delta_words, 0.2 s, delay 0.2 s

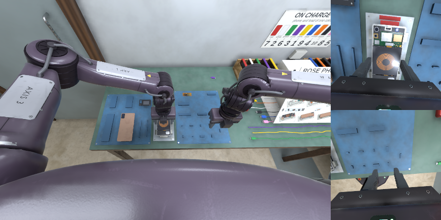R 232 551 232, 0 100 0, 100 0 2, 40. L -10 628 286, 0 100 0, 100 0 2, 74. Base. Head 0 60. Camera 660, 0 87 49, 100 0 0

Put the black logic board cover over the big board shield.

R right 0 tipaway 0 L left 1 up 6 away 1 ccw 1 B500500500
